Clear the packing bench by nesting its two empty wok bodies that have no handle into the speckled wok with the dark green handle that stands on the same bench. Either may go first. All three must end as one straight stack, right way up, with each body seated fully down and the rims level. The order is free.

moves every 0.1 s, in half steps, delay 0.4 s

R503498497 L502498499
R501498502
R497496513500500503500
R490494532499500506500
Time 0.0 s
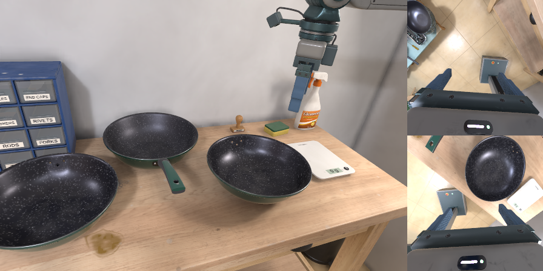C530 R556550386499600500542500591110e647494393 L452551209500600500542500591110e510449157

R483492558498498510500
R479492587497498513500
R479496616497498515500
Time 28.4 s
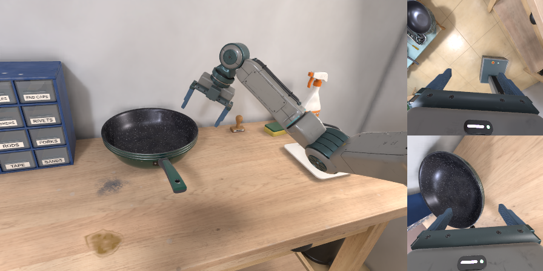C530 R505589441461592507590539482109e593585396 L452551209500600500542500591110e511449157

R554470487
R534482490
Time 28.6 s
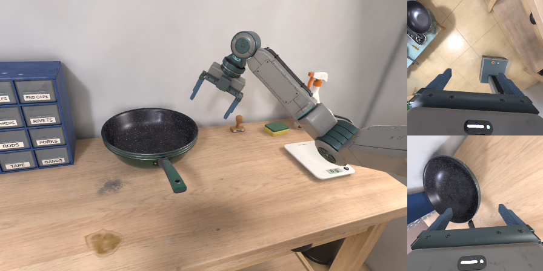C530 R512581440461592507590540482109e600580399 L452551209500600500542500591110e511449157

hold
hold
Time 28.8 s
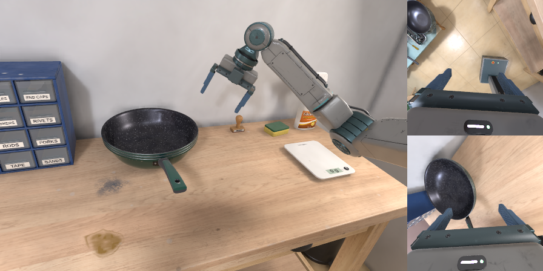C530 R520575439461592507590540483109e609574402 L452551209500600500542500591110e511449157

hold
hold
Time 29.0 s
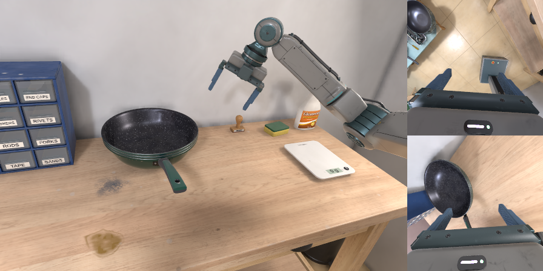C530 R525573438461592507590539483109e617569403 L452551209500600500542500591110e511449157

hold
hold
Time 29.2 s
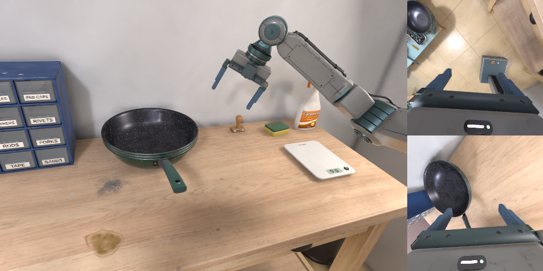C530 R527572438461592507590539482109e620567403 L452551209500600500542500591110e511449157

hold
hold
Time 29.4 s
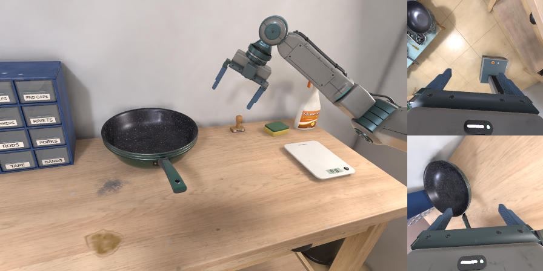C530 R527572437461592507590539482109e620567404 L452551209500600500542500591110e511449157

hold
hold
